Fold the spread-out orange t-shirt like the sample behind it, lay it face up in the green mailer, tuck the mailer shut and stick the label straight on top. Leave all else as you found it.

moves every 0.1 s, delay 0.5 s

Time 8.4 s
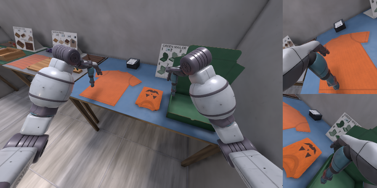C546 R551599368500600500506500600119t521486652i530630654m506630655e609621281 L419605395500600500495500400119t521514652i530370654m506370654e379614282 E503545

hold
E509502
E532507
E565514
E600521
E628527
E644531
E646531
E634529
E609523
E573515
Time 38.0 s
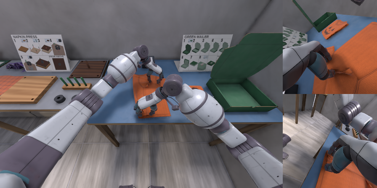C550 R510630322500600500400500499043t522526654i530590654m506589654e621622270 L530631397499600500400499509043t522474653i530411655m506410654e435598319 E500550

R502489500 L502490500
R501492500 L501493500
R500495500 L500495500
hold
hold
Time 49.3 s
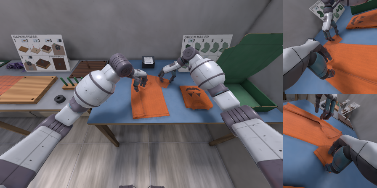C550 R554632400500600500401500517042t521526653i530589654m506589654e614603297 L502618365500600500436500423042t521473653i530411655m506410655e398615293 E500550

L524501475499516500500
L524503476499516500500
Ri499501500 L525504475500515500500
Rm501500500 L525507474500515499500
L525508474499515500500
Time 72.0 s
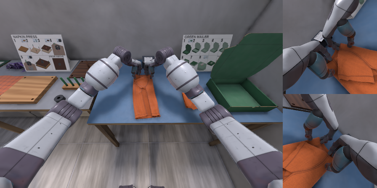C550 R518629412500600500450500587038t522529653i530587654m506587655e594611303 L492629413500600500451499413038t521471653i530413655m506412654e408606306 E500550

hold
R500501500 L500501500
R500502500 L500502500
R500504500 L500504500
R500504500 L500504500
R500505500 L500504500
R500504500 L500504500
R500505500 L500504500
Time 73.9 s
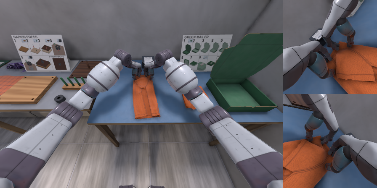C550 R518632413500600500450500586038t521529653i530587654m506587655e594612302 L492633413499600500450499413037t522471653i530413655m506413654e409608306 E500550

hold
Rt500503500i500497500m500496500 L499504500t500497500i500504500m500503500
R501505499t500505500i500496500m500495500 L499505499t500496500i500506500m500505500
R501505498i500496500m500495500 L499505498t500496500
R501505498t501505500i500496500m500495500 L500505498t500496500i500506500m500505500
R500505498t501505500i500496500m500495500 L500505498t500496500i500506500m500505500
R500505498i500495500m500495500 L500505498t501496500i500506500m500505500
R500505498t501505500i500495500m500495500 L499505498t501496500i500507499m500505500
R501505498t502505500i500495500m500495500 L499505498t501496500i500507499m500505500
R501505498t502505500i500495500m500495500 L500505498t501496500i500506500m500505500
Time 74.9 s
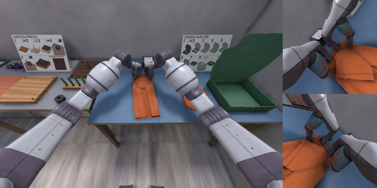C550 R518632412500600500450500586030t520533653i530584654m506583655e594612302 L492633413499600500450499413030t521468653i530418655m506417654e409608305 E500550

R501505498t502505500i500494500m500494500 L500505497t501496500i500505500m500505500
R500505498t501505500i500494500m500494500 Lt502495500i500505500m500505500
R501505498t501505500i500494500m500494500 L500505498t502495500i500507500m500505500
R501505498t501505500i500493500m500494500 L500505498t502495500m500506499
R501505498t502506500i500493499m500494499 L500506497t501495500i500508499m500506500
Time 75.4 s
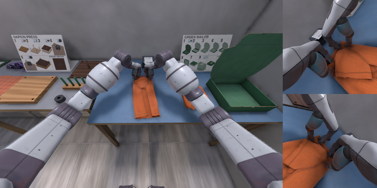C550 R518632411500600500449500586018t520538653i530578655m506576655e595613301 L492633411499600500450499413017t520464653i530427654m506425655e408608305 E500550

R501505498t501506500i500492499m500493499 L499505498t501495500i500507498m500506499
Rt501507500i500491499m500493499 Lt501495500m500506499
Rt501504499i500495499m500497499 Lt501494500m500506499
Rt502515496i499489496m500493497 L500505500t501494499i499505499m500502499
Rt503526491i499482493m501489495 Lt502484495i499513496m501506497
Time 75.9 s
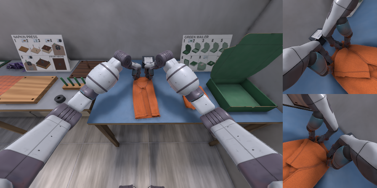C550 R518632410500600500449500586004t520544654i530570656m506568656e596613300 L492633410500600500450500413004t520458653i530433656m506432655e407609304 E500550

Rt504533487i499477491m501486493 Lt504474490i498520492m501510495
Lt504471489i498521491m501511495
hold
Ri504479491 Lm501510495
hold
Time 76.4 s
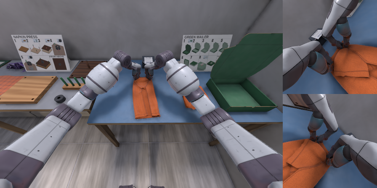C550 R518632409500600500449500586001t520545654i530567656m505566656e596613300 L492633410500600500451500413000t520455654i530436655m505435655e407609304 E500550

Rt506533487
hold
hold
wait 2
R502504501 L500503500
R502501500 L500500500501500500500
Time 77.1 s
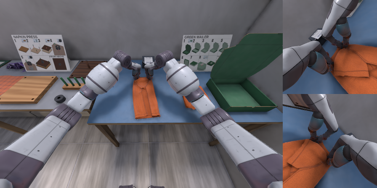C550 R518632409500600500449500586000t518546654i525566655m504566656e596613300 L492633410500600500450500413000t521454654i532438655m506437655e407609304 E500550

R502496499501501500500 L500495499
R502491498 L500490497502500499500
R502486496502500501500 L501484495502500499500
R501482494502500501500 L501482493502500498500
R500482492503500501500 L501481492503500498500
R500482490503500501500 L500483490503500498500
R501484488503500502500 L500483487503500499500
R501484486503500502500 L500484485502500499500
R501486484503500502500 L501486483503500498500
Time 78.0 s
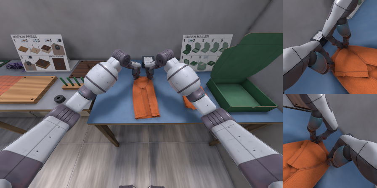C550 R519627407499600502450497586000t518546654i525566655m504566656e598613299 L492627407501600503450503413000t521454654i532438655m506437655e405609303 E500550

R501487484502500502500 L500488483503500498500
R501490483502500502500 L500491482503500498500
R501492483503499502500 L500491482502499499500
R501493481 L501493481502499499500t504471489
R501494481502499501500 L501493480502499498500
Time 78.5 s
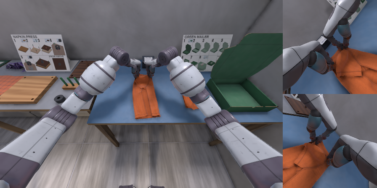C550 R519618401496600508450491586000t518546654i525566655m504566656e602614296 L492619401504600508451509413000t521454654i532438655m506437655e401610300 E500550

R501495482502499501500 L500496481502500498500
R501497485502499501500 L500498484502500499500
R501498489501500501500 L501499489
R500500494501500501500 L501499493501499500500
R500500497
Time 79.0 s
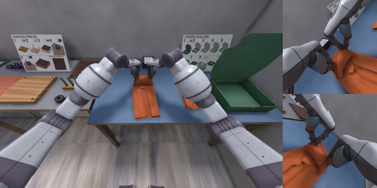C550 R519614393493599512450486585000t518546654i525565655m504566656e606616291 L493615393506599513452514414000t521454654i532438655m506437655e397612295 E500550

R500501499
hold
hold
hold
R500500498 L500500498
